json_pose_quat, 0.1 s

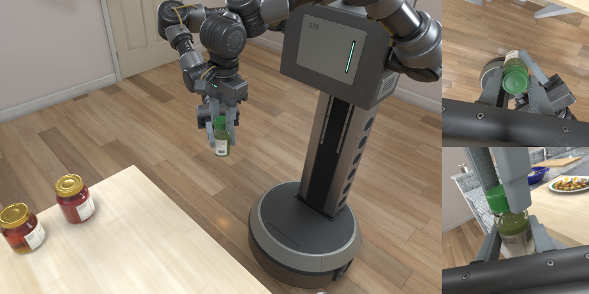R 603 26 134, 57 81 -14, 82 -58 -1, 41. L 600 21 188, 0 0 -100, 6 -100 0, 38. Camera 1056 507 644, -53 -57 -63, -74 68 0
{"right": {"position": [0.603, 0.026, 0.134], "rotation": [0.305, -0.670, -0.346, -0.582], "gripper": 0.041}, "left": {"position": [0.600, 0.021, 0.188], "rotation": [0.001, 0.999, 0.032, -0.002], "gripper": 0.038}}

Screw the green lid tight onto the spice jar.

{"right": {"position": [0.603, 0.025, 0.135], "rotation": [0.303, -0.670, -0.348, -0.582], "gripper": 0.031}, "left": {"position": [0.601, 0.021, 0.187], "rotation": [-0.003, 0.978, -0.211, -0.005], "gripper": 0.000}}
